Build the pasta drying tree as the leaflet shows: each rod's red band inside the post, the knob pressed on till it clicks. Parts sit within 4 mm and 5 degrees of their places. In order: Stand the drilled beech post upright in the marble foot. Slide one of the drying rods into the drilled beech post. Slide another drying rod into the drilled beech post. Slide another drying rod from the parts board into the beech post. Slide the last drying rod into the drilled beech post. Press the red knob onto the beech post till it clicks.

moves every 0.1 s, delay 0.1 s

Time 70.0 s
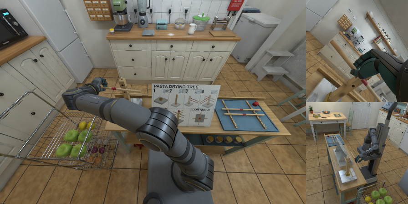C551 R429600352506588547503453588006t513531604i517550604m504550605e500562275

hold
B500504500
B500515500
B500531500
B500546500
B500555500
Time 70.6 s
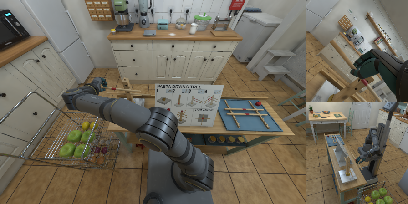C551 R429600352505588547503453588006t513531604i517550604m504550605e502562275

Rt499512496i501493498 B500557500
B500553500
B500543500
B500528500
hold
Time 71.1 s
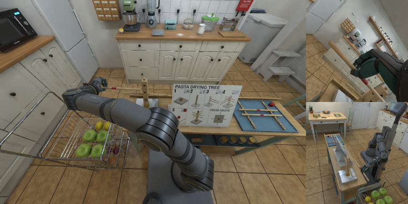C551 R430600352506588547503453588007t512530604i518549605m504550605e503561275

hold
hold
hold
Rt500513495i499494498
hold
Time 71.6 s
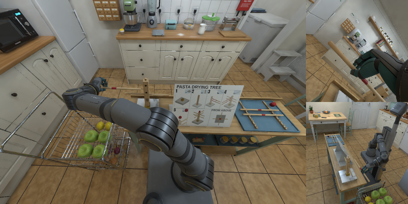C551 R429600352506588547503453588007t512530604i518549605m504550605e500562275

hold
R499507510500501499500
R498514520500501498500
R498524533500502497500
R500529540500503496500
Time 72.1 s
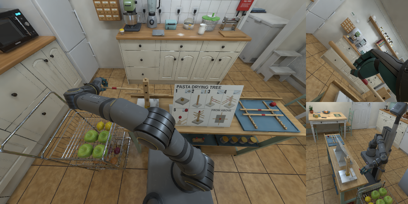C551 R429603355507588547503453588007t512530604i518550605m504550605e499563276

R504529539500503496500
R507524532
R508514520500501499500
R506506510t501513495
hold
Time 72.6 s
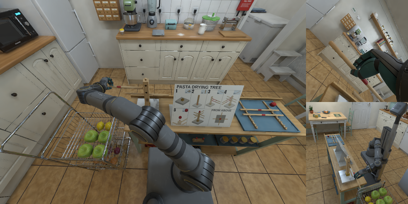C551 R430613368512588546504453588007t512530604i518550605m504550605e493571283

R501500501
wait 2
R502500500500500499500
R503500499500498499500
R504500499500497498500
R506499499
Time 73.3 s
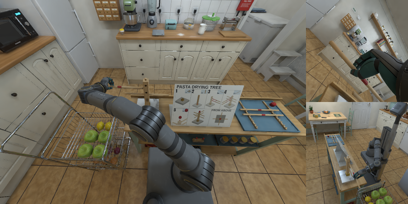C551 R431613368513588546503453588007t513530604i518550605m504550605e494571283

R507499500
R508499500
R508499500
R508499500
R507500500
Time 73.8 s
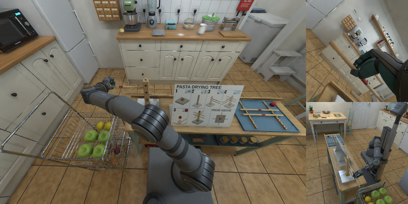C551 R433613368513588547501453588007t513530604i518550605m504550605e496568282

hold
hold
hold
hold
R512499500
R522499499
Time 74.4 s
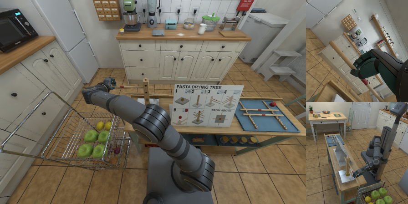C551 R434613368513588547501453588007t513530604i518550605m504550605e497568282

R532499499
R535499498501500500500
R536500499
R536500498
R537500499501501500500
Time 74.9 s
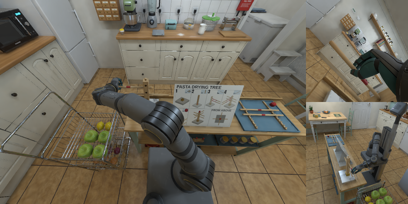C551 R448613367512587548501452588007t513530604i518550605m504550605e505559278

R536499499
R536499499
R536499499
R537500498500500500500
R536500498t502513496
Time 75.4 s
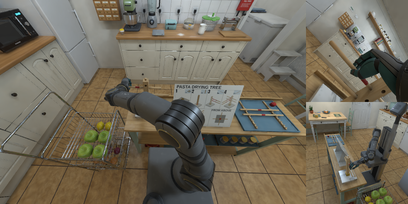C551 R462613367513587548501451587007t513530604i518550605m504550605e514554275

R535500498501500500500
R532500499
R523500500
hold
hold
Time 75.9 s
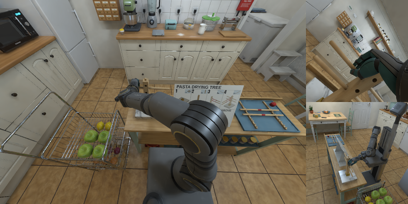C551 R472613366512586549501450587007t513530604i518550605m504550605e520551272

hold
hold
Rt500507498i500497499m500497499
Rt499500500i500499500m500499500
Rt500499500i500501500m500501500
Rt500499500i500502500m500502500
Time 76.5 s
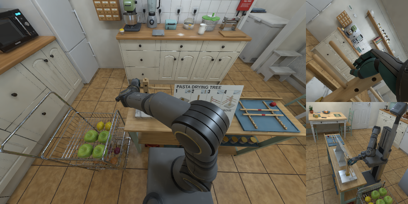C551 R473613366513586549501450587009t513529605i518551605m504550606e521551272

Rt500499500i500503500m500503500
Rt500498500i500503500m500503500
Rt500497500i500503500m500503500
Rt500496500i500501500
hold
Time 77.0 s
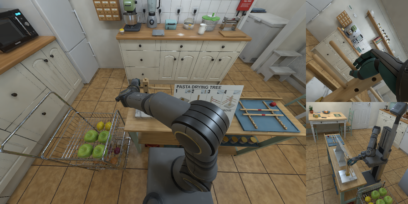C551 R473613366513586549501450587015t513526605i518554605m504554606e521551272

hold
R500493497t500495500i500505501m500504500
R497480491t500495500m500505500
R498466493496500501500i500504500
R504455504490501502500
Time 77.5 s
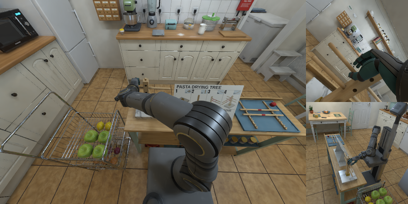C551 R472610365513586549501450587026t513520605i518559606m504559606e522550271

R512451520483502502500
R519449534478502502500
R525451540475502503500
R532454540474501503500
R542460531475500504500
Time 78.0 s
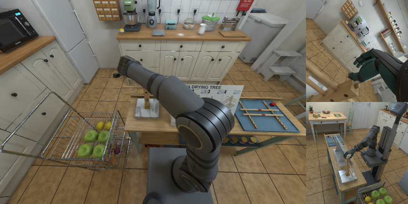C551 R479589375511597522506478597028t513519605i518559605m504560606e522552276

R554467520476499504500
R565475509479499503500
R572483499483500503500
R574490492486500502500
R575495486490500502500
